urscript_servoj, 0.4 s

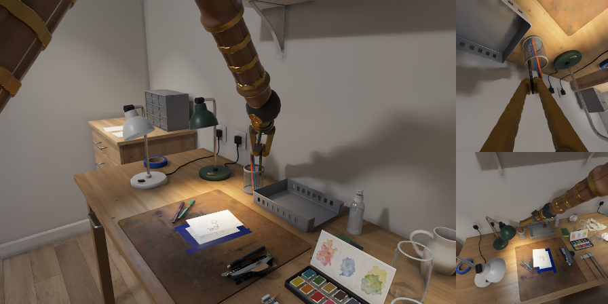R joints -19 34 102 98 20 -116, 989 454 924, 53 55 -64, -71 70 1, 7. Camera 263 -290 1254, 58 75 -31, 80 -61 1
servoj([-0.3351, 0.5898, 1.7855, 1.7169, 0.3577, -2.0270])
rq_move(243)

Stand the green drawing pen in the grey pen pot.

servoj([-0.3388, 0.6253, 1.8126, 1.8924, 0.3545, -2.2100])
rq_move(242)
